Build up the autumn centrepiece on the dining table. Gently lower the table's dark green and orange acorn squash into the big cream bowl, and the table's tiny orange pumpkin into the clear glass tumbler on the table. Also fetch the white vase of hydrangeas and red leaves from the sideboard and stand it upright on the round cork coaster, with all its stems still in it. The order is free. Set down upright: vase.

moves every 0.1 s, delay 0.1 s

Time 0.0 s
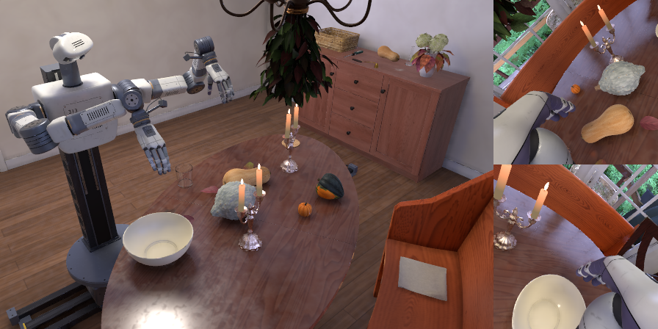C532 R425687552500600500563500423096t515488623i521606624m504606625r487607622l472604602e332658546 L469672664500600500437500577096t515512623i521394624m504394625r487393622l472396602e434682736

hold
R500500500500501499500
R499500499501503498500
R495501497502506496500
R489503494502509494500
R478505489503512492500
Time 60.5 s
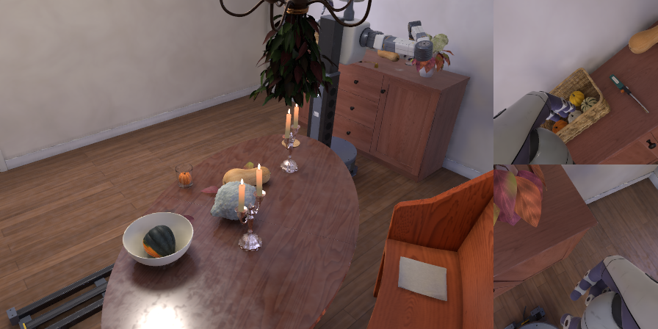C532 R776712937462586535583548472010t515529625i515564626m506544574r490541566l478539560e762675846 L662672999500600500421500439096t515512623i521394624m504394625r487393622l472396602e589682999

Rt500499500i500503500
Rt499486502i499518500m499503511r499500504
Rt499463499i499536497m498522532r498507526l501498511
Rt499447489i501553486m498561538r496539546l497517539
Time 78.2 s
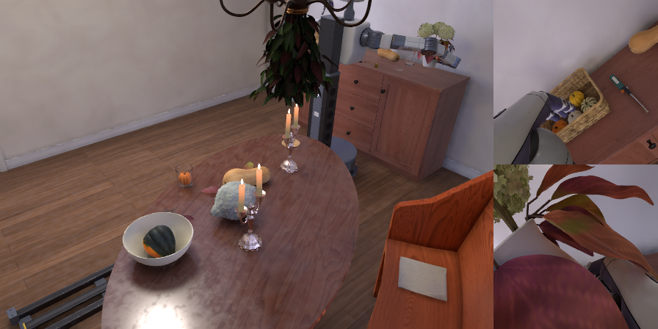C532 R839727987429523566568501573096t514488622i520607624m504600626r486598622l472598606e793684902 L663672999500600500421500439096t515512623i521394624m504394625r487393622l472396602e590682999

B498500487
Rt501532503i500475506 B498500482
B498500476
Ri500474505 B497500470
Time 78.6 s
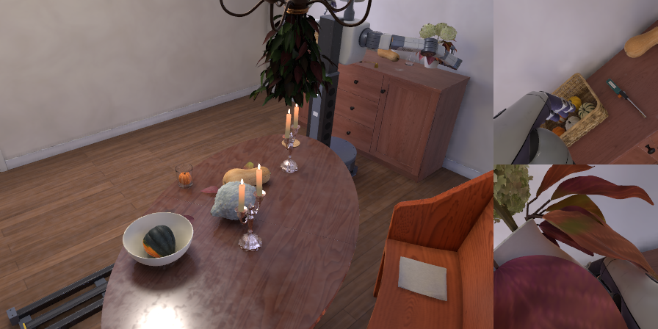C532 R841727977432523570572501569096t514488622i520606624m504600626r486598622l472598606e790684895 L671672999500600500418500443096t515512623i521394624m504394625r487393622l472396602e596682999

B496499465
B495499461
B495500456
B494499451
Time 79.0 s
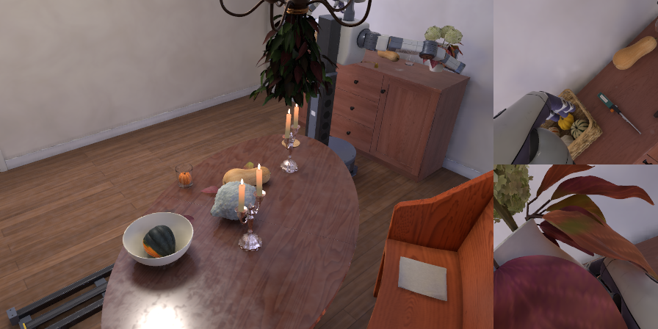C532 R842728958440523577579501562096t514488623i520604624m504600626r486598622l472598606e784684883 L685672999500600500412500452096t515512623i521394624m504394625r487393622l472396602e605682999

B493498447
B492498443
B492498439
B491497436
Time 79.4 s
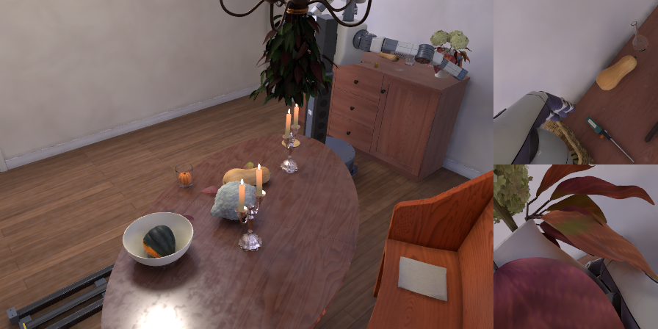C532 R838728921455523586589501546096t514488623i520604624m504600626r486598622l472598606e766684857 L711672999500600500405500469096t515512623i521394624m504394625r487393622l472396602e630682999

Rt502530503i500477505m501482500r501493501 B490496431
B490496428
B489495425
B489493423
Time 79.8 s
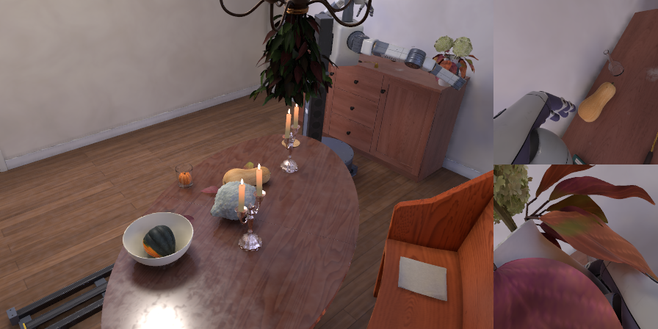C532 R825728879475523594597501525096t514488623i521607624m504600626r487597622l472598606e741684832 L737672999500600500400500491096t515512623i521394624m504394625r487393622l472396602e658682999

B489492422
B488491420
R499498500i499474505 B489490418
B489489415
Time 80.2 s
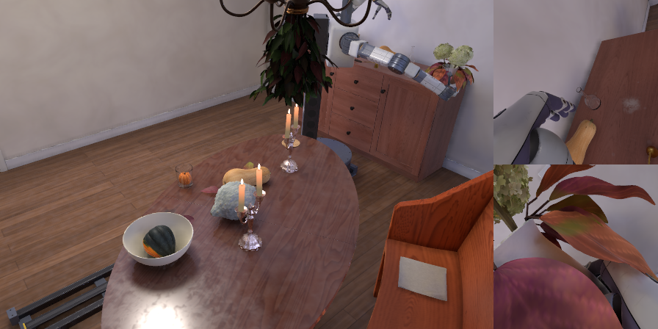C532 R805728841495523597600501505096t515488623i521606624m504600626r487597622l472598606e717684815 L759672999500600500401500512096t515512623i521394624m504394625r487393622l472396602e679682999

B489489414
B489487414
B491486414
B492486413
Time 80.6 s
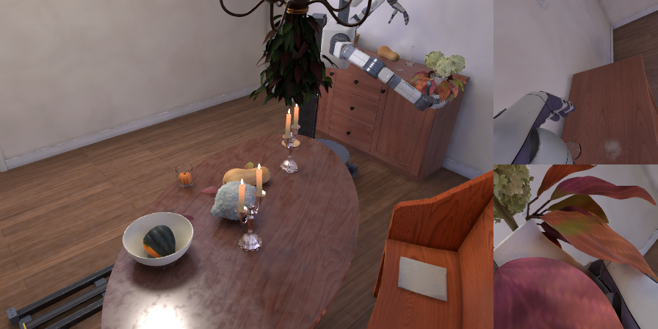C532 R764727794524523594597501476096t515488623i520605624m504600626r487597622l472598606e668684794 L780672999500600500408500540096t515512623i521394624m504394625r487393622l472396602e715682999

B492486413
B494485416
B495485418
B496486418
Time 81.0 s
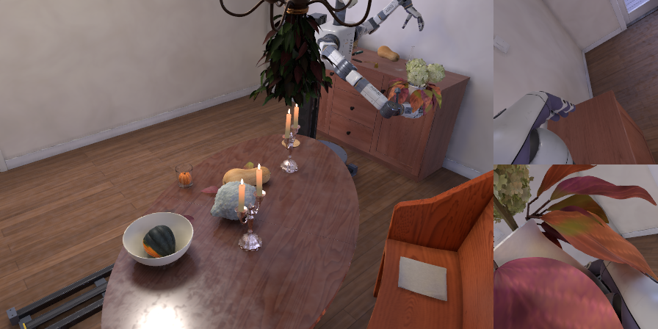C532 R720728763547523585587501451096t515488623i520605624m504600626r487597622l472598606e626684787 L789672962500600500422500562096t515512623i521394624m504394625r487393622l472396602e739682999

B497486419
B498487423
Rt500530502m501482500 B499487425
B499488426
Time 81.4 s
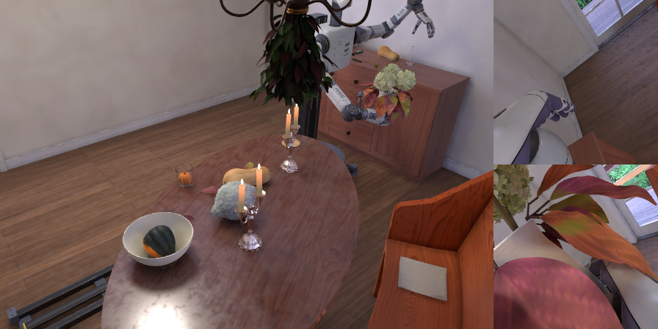C532 R674728744566523572573501432096t515488623i520605624m504600626r487597622l472598606e589684790 L788672921500600500439500579096t515512623i521394624m504394625r487393622l472396602e755682995

B500489430
B501490434
B501491438
B502492441
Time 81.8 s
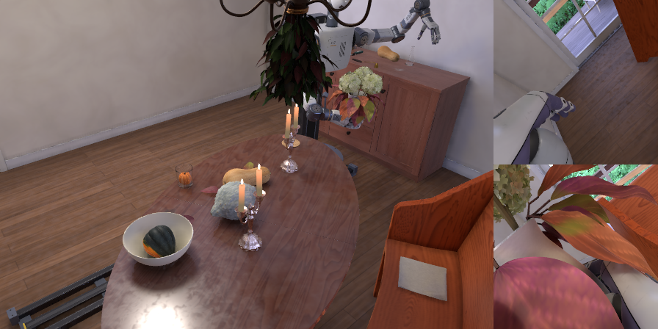C532 R633728736579523557558501419096t515489623i520605624m504601626r487598622l472598606e559684799 L781672887500600500456500590096t515512623i521394624m504394625r487393622l472396602e763682965

B502493445
B501494449
B502494454
Rt499529502i500475505m501480500 B502495458
